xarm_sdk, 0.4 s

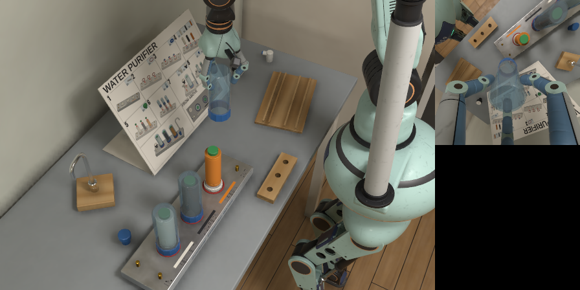R 347 187 336, 0 -1 -100, 92 39 0, 51, tips 0 -34 146, 28 17 146, -30 17 146. Base. Camera -135 1033 1189, 33 -57 -75, -87 -50 0
arm.set_servo_cartesian([347.0, 187.1, 336.2, -179.8, 0.3, 112.7])
arm.set_gripper_position(305)
arm.move_thumb(0.0, -33.5, 146.3)
arm.move_index(28.5, 16.7, 145.9)
arm.move_middle(-29.6, 16.8, 146.3)
base.move(0.0, 0.0, 0.0)

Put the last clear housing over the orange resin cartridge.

arm.set_servo_cartesian([319.7, 272.7, 332.3, -179.8, -0.1, 134.8])
arm.set_gripper_position(216)
arm.move_thumb(0.0, -17.7, 141.3)
arm.move_index(10.6, 6.3, 138.8)
arm.move_middle(-11.2, 4.4, 138.3)
base.move(0.0, 0.2, 0.0)
